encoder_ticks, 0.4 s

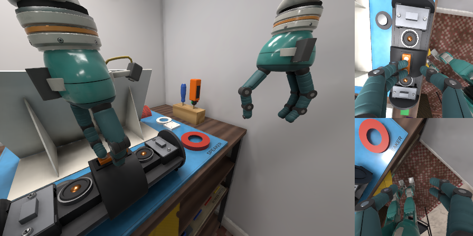R joints 84 74 -71 113 -83 87 -20, 413 -254 986, -1 0 -100, -23 -97 0, 66, tips 0 -42 145, 12 41 147, -12 41 147. L joints 76 44 -59 117 80 -96 125, 376 65 950, 7 -6 -100, -77 -63 -1, 24, tips 0 22 145, 12 -20 146, -12 -20 146. Torso joints 486. Base. Head -9 23. Camera 197 -15 1079, 91 -15 -39, -16 -99 0
3005,2895,1245,3329,1101,3035,1820,66,0,-42,145,12,41,147,-12,41,147,2913,2545,1375,3381,2953,958,3470,24,0,22,145,12,-20,146,-12,-20,146,486,0,0,2048,1941,2308

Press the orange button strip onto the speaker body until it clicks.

3008,2896,1247,3330,1102,3037,1822,66,0,-43,145,12,41,147,-12,41,147,2909,2550,1380,3379,2968,961,3461,37,0,22,145,12,-31,150,-12,-34,150,485,0,0,2048,1941,2308
